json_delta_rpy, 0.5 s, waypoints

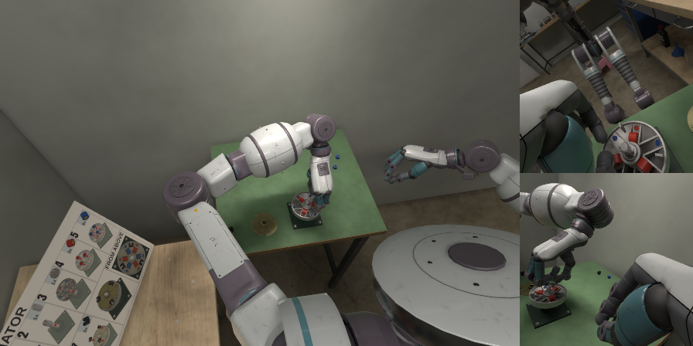R 565 -222 185, -8 50 -86, 75 60 28, 0, tips 20 51 152, 30 65 155, 6 64 154. L 566 25 110, 0 -1 -100, 99 11 0, 4, tips 25 -41 134, 26 -76 135, 9 -54 93. Base. Camera 45 285 1029, 58 -8 -81, -13 -99 0

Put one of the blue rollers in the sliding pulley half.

{"right": {"position": {"x": 0.0, "y": 0.1, "z": 0.0}, "thumb": {"thumb_x": 0.3, "thumb_y": 1.8, "thumb_z": -0.9}, "index": {"index_x": 0.2, "index_y": -2.4, "index_z": 0.0}, "middle": {"middle_x": 0.5, "middle_y": -0.8, "middle_z": -0.5}}, "left": {"position": {"x": 88.1, "y": 30.7, "z": 19.6}, "rotation": {"roll": -8.8, "pitch": 0.0, "yaw": 15.2}, "grip": 0.11, "thumb": {"thumb_x": -0.6, "thumb_y": 6.7, "thumb_z": 0.0}, "index": {"index_x": -1.1, "index_y": -6.8, "index_z": 0.0}, "middle": {"middle_x": 0.0, "middle_y": 0.0, "middle_z": 0.2}}, "base": {"forward": 0.0, "left": 0.1, "turn_left": 0.0}}
